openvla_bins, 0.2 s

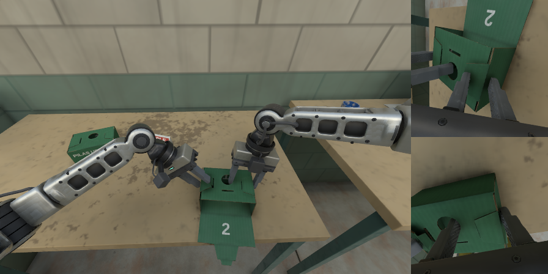R 112 132 483, -18 83 52, 98 20 2, 61. L -12 127 470, 66 60 45, -74 47 48, 29. Base. Camera 490, 0 -76 -65

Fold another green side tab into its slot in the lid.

128 128 128 128 128 128 119 128 128 128 128 128 128 67 128 128 128
